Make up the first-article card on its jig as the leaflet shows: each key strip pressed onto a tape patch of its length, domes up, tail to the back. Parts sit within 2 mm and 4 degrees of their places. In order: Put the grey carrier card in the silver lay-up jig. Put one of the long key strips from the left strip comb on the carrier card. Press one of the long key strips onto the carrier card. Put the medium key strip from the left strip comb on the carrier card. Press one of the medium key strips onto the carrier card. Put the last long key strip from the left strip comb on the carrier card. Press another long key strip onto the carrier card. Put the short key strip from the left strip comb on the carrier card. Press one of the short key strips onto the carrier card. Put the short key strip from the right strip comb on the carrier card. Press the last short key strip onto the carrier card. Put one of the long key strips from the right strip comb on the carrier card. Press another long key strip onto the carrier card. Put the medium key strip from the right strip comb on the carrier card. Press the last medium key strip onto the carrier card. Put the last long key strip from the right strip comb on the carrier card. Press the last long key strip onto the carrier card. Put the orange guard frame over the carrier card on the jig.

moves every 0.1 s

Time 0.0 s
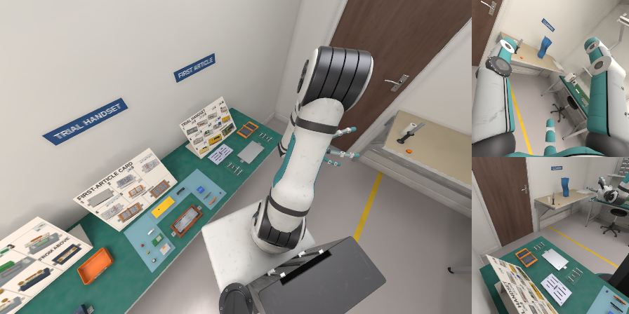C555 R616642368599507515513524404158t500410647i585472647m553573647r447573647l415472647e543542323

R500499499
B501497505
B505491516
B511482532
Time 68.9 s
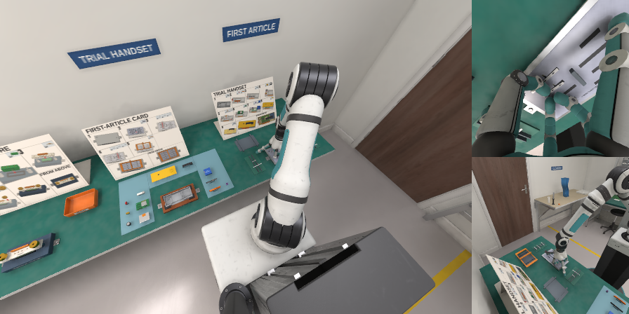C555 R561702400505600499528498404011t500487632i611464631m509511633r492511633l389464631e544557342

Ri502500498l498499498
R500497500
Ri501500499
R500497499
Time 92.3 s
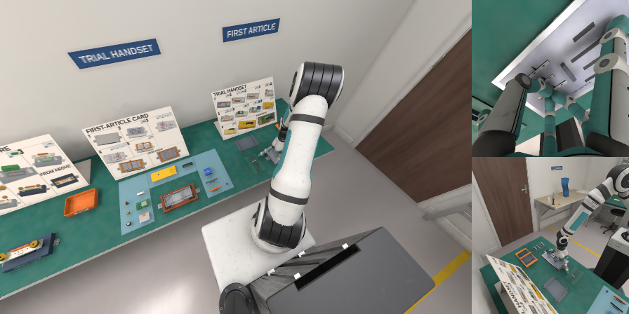C555 R564702397505600497538496407002t500491635i609465633m506507635r494507635l387463629e546557341

Rt500503496i501499499m497498496r503498496l504501504
Ri499500501m497498495l506502505
Ri497501502m497498497l506502505
Rt500503498i497501502l506502505
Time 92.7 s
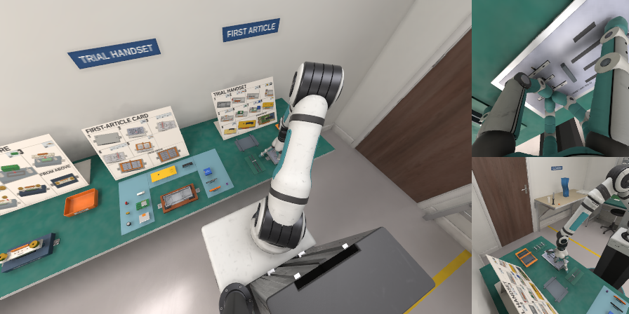C555 R564702396505600497538496407003t500491633i608465634m507507633r494508633l392465633e546557341

Ri497501502r502498498l506502505
Ri495502504l506502505
Ri494502504l505502504
hold
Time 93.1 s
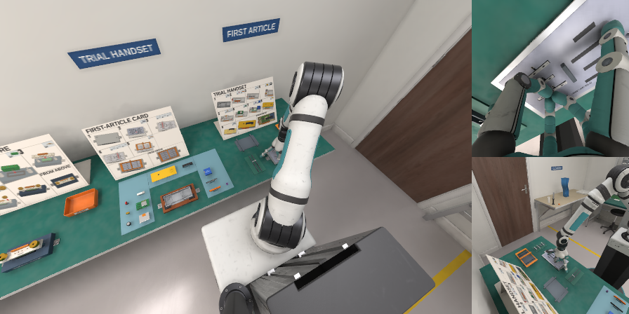C555 R564702396505600497538496407003t500491633i604466636m507508633r494508633l399467639e546557341

R500499499
Ri494502504m498498498
R500498498m497497498
R500497498
R500496499
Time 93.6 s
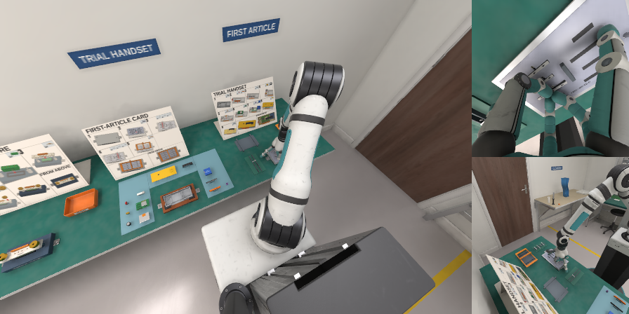C555 R564702396505600497538496407003t500491633i600468639m506507634r493508633l399468639e546556341

R500494499i497501502m497498497
R500492499
Rt500503497
hold
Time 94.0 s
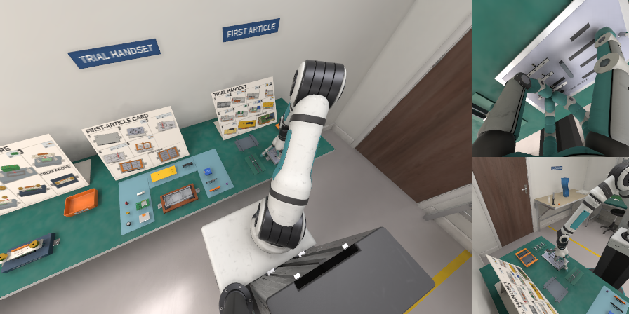C555 R564700396505600497538496407003t500491633i598468640m506508633r493508633l399468639e546555339

hold
Rt500503498
hold
R500502499501497500500
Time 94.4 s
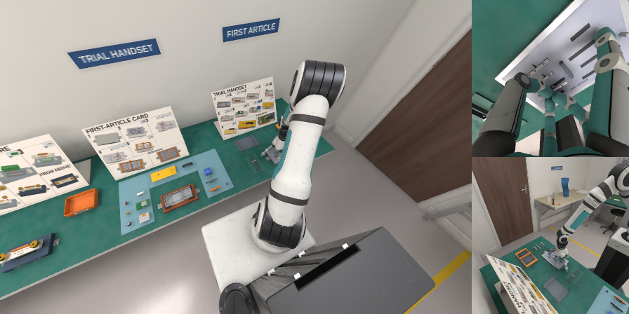C555 R564700396505600497538496408003t500491632i598468640m506508633r493508633l399468639e546555340

R499504498502495500500
R499505498502496500500
R499505498502497500500
R500503499
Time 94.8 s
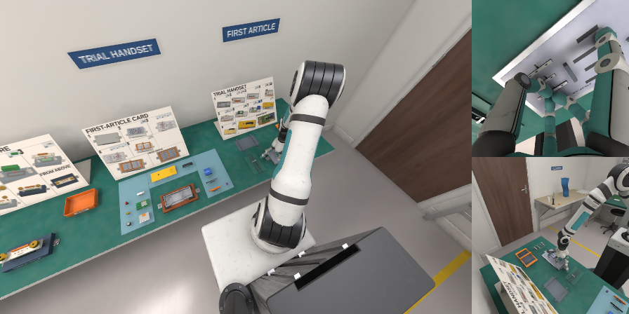C555 R564702396505600500543498410003t500491633i599469640m506508633r493508633l399468639e546556340

Rt500502498m498498498
Rt500501499m499499499r501499499
R500500499t500499500m500501500r500501500
Rr499501500
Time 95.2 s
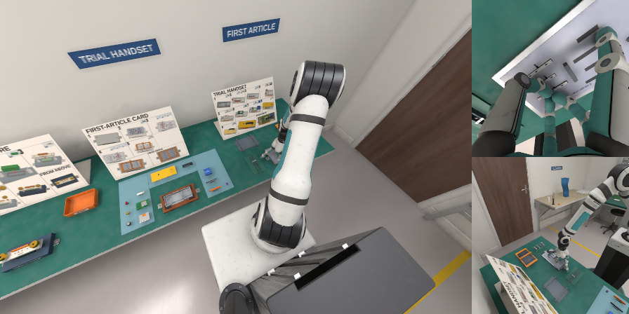C555 R564702396505600501543498410004t500491632i599469640m507508634r493508633l399468639e546555340

Rt500498500m501501500
Rm501501500r499501500
Rt500497500m502503500r498503500
Rt500497500
Rr499502500
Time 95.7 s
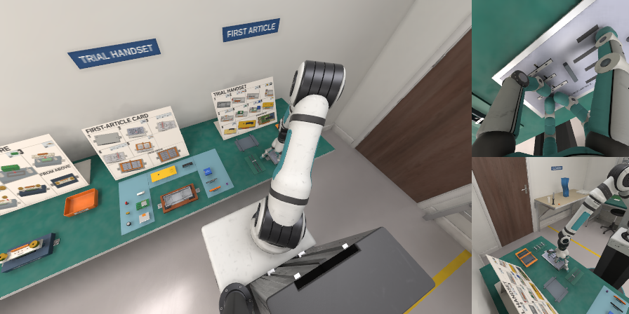C555 R564702396505600501543498410011t500487632i599469640m509511634r491511633l399468639e546555340

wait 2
R500499499i498500501
R500498499
R500497499
R500497499i498500501
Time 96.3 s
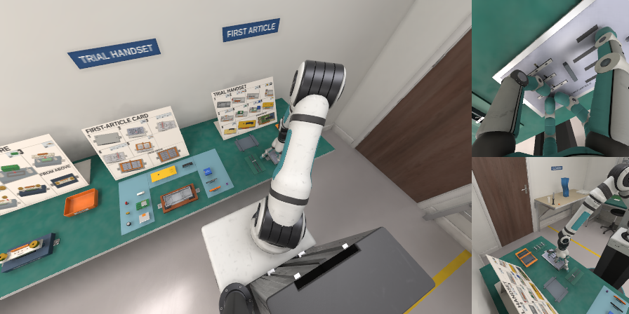C555 R564702396505600501543498410012t500487632i598468640m509511634r491511633l399468639e546555340

hold
Ri505498497l496499497
Ri510497494m499500499l492497494
Ri511496492r501500499l491497493
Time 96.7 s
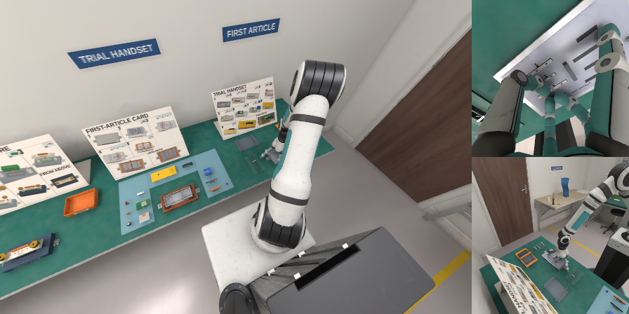C555 R564701396505600500544498410012t500487632i604466637m509511633r491511633l394466636e546555340

R501499499t500499500i510497492l492497493
R503498496498500500500l495498495
R505498493496500499500i504499496
R505501493497500499500i502499498l496499496
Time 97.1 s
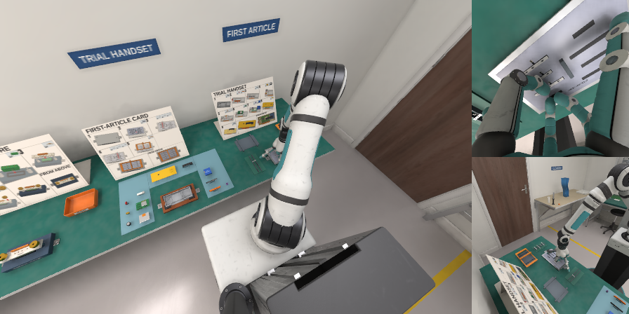C555 R565701394506600497544495410012t500486633i611464631m508511633r492511632l391465633e546555340

R503504494498500499500l496499496
R502505496
R501506498499500500500
R500507498
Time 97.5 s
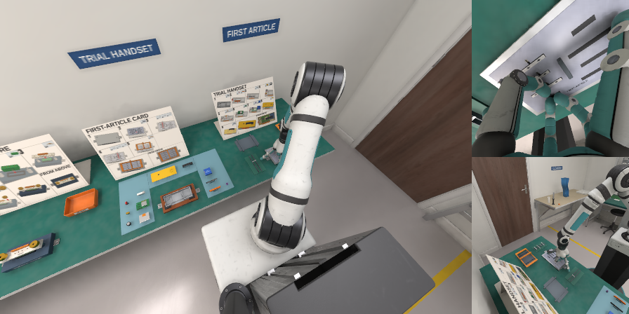C555 R566703394506600495543493410010t500487630i612463629m508511632r492511632l391465632e547556341

R500507498
Rt500498504
Rr499501502
Rt500497506
Rt500495506m501501502r499501503
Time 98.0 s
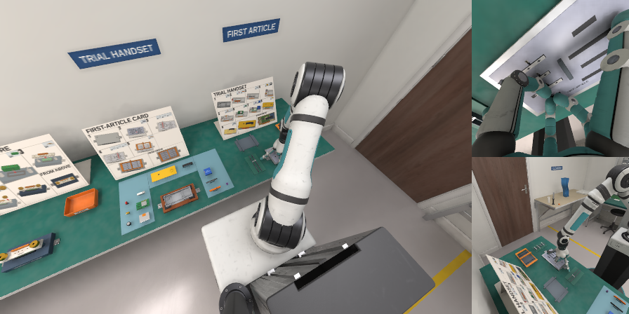C555 R566703394506600496543493410009t500489630i612463629m508511632r492511631l391465632e547557341

Rt500495507
R500502497t500494507m501501502
R500496497t500493507r498502503
R497488497
